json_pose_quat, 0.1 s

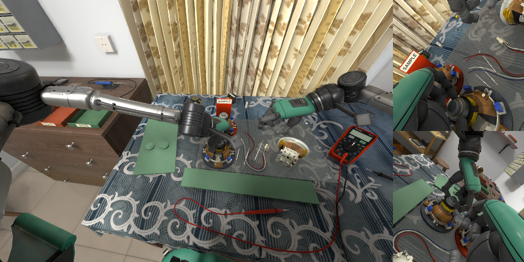R 541 -75 107, -9 33 -94, -26 90 34, 22, tips 17 21 106, 17 73 108, 6 44 74, -10 40 66, -22 39 59. L 486 73 66, 3 0 -100, -94 33 -3, 18, tips 17 -24 106, 17 -69 107, 6 -44 63, -10 -43 56, -22 -42 51. Base. Head 18 36. Camera 168 27 475, 64 25 -73, 30 -95 -6
{"right": {"position": [0.541, -0.075, 0.107], "rotation": [0.023, 0.136, -0.975, -0.173], "gripper": 0.022, "thumb": [0.017, 0.021, 0.106], "index": [0.017, 0.073, 0.108], "middle": [0.006, 0.044, 0.074], "ring": [-0.010, 0.040, 0.066], "little": [-0.022, 0.039, 0.059]}, "left": {"position": [0.486, 0.073, 0.066], "rotation": [0.013, -0.579, 0.815, -0.011], "gripper": 0.018, "thumb": [0.017, -0.024, 0.106], "index": [0.017, -0.069, 0.107], "middle": [0.006, -0.044, 0.063], "ring": [-0.010, -0.043, 0.056], "little": [-0.022, -0.042, 0.051]}, "base": [0.000, 0.000, 0.000], "head": [0.315, 0.627]}

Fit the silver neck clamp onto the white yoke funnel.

{"right": {"position": [0.543, -0.075, 0.106], "rotation": [0.024, 0.136, -0.975, -0.173], "index": [0.016, 0.073, 0.108], "middle": [0.006, 0.043, 0.074], "little": [-0.021, 0.039, 0.059]}, "left": {"position": [0.485, 0.074, 0.048], "rotation": [0.009, -0.580, 0.814, -0.005], "gripper": 0.003, "thumb": [0.020, -0.051, 0.094], "index": [0.023, -0.042, 0.092], "middle": [0.006, -0.045, 0.064], "little": [-0.021, -0.042, 0.051]}}
